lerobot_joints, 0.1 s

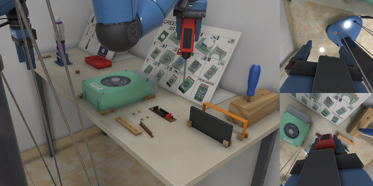R joints 20 -2 125 8 -110 -26, 428 -314 273, 25 5 -97, 16 -99 -1, 46. L joints 4 -26 127 0 -101 -35, 274 229 167, 0 0 -100, -52 -85 0, 94. Torso joints 805. Base. Camera -393 -468 451, 84 33 -42, 36 -93 0
{"right_j1.pos": 20.5, "right_j2.pos": -1.9, "right_j3.pos": 125.2, "right_j4.pos": 8.2, "right_j5.pos": -110.3, "right_j6.pos": -25.6, "right_grip.pos": 49, "left_j1.pos": 4.0, "left_j2.pos": -25.8, "left_j3.pos": 126.8, "left_j4.pos": 0.1, "left_j5.pos": -101.0, "left_j6.pos": -35.3, "left_grip.pos": 100, "t1.pos": 805.2, "forward.pos": 0.0, "left.pos": 0.0, "turn_left.pos": 0.0}

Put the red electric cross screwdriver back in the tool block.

{"right_j1.pos": 26.1, "right_j2.pos": 3.2, "right_j3.pos": 121.0, "right_j4.pos": 7.5, "right_j5.pos": -110.6, "right_j6.pos": -24.5, "right_grip.pos": 30, "left_j1.pos": 4.1, "left_j2.pos": -25.8, "left_j3.pos": 126.8, "left_j4.pos": 0.1, "left_j5.pos": -101.0, "left_j6.pos": -35.3, "left_grip.pos": 100, "t1.pos": 805.3, "forward.pos": -0.1, "left.pos": 0.0, "turn_left.pos": 0.0}
